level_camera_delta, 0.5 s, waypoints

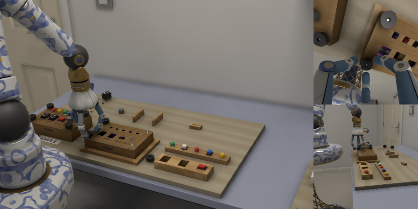R -269 678 1232, 0 100 0, 80 0 -60, 36, tips 0 -26 146, 23 13 146, -22 13 147. Base. Camera 766, -3 44 90, 100 7 0

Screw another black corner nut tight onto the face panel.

R426477531504428496502t500500500i501501500m500500500 B500500500
